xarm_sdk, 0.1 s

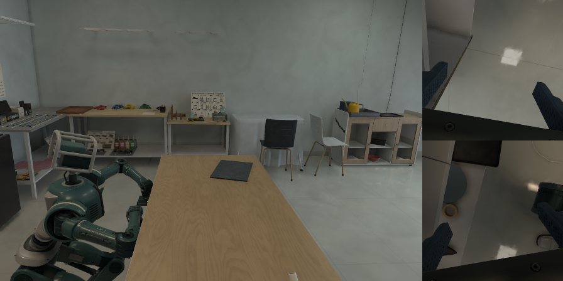R 350 -121 631, 9 -21 -97, -92 -40 1, 110. L 377 302 621, 2 15 -99, -100 9 0, 110. Base. Camera 468 -1504 1577, 16 95 -25, 99 -16 2
right.set_servo_cartesian([349.8, -121.4, 630.9, 179.7, -13.4, -66.3])
right.set_gripper_position(849)
left.set_servo_cartesian([377.5, 302.4, 620.6, -179.9, 8.7, -95.3])
left.set_gripper_position(848)
base.move(0.0, 0.0, 0.0)

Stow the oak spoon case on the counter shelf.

right.set_servo_cartesian([359.8, -112.4, 639.5, 179.7, -16.5, -46.8])
left.set_servo_cartesian([378.0, 302.2, 620.6, -180.0, 8.7, -95.3])
base.move(-0.2, 0.0, 0.0)
